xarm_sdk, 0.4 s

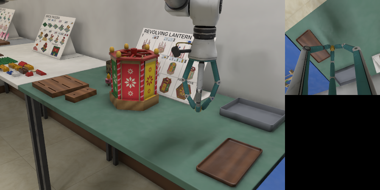R 293 -677 126, 0 -1 -100, 99 13 0, 15, tips 0 -14 199, 12 7 199, -12 7 199. Base. Camera -459 -789 448, 87 34 -36, 37 -93 1
arm.set_servo_cartesian([292.7, -676.5, 125.5, -180.0, 0.5, 97.3])
arm.set_gripper_position(73)
arm.move_thumb(0.0, -13.8, 198.9)
arm.move_index(11.7, 7.2, 199.2)
arm.move_middle(-12.5, 6.8, 199.4)
base.move(0.0, 0.0, 0.0)

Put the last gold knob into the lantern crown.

arm.set_servo_cartesian([353.5, -587.9, 178.0, -180.0, 0.2, 97.4])
arm.set_gripper_position(0)
arm.move_thumb(0.0, -8.7, 197.2)
arm.move_index(5.1, 3.2, 196.5)
arm.move_middle(-6.3, 2.9, 197.4)
base.move(0.0, -0.1, 0.0)
